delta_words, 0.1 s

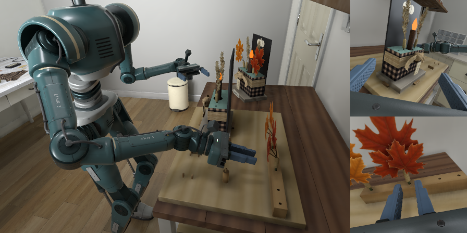R 192 442 503, 95 23 -21, -22 0 -98, 22. L 75 382 1022, 34 -1 -94, -94 1 -34, 110. Base. Camera 545, -3 50 86, 100 7 0

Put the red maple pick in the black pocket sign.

R right 10 down 5 near 2 L right 0 B500500500
